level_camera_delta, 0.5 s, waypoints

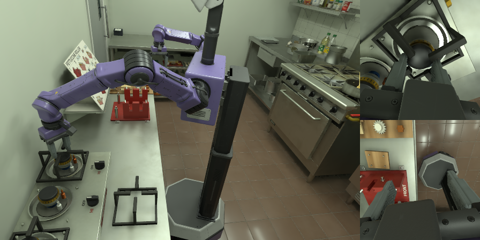R -100 524 1445, 0 100 0, 95 0 32, 94. L -410 615 653, 0 100 0, 59 0 81, 44. Base. Camera 771, 5 55 83, 100 -9 0

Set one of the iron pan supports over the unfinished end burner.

R501500501500500500500 L501509501500500500490 B500500500
